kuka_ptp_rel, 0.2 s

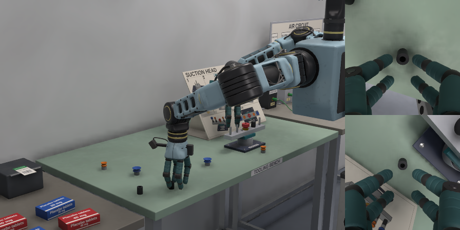R joints 99 25 -117 86 -80 67 106, 509 -108 67, 0 -1 -100, -66 75 -1, 27, tips 19 -21 131, 19 22 131, -19 22 131, -19 -21 131. L joints 77 102 -103 120 -101 66 -47, 311 442 26, 0 0 -100, 39 -92 0, 26, tips 18 21 131, 19 -21 131, -19 -21 131, -19 21 131. Torso joints 735. Base. Camera -648 1492 602, 66 -71 -25, -73 -68 0

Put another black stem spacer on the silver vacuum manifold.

R: GRIP(27.0)
L: PTP_REL {A1 -0.16, A2 -0.15, A3 -0.11, A4 -0.07, A5 -0.13, A6 -0.24, A7 0.14}
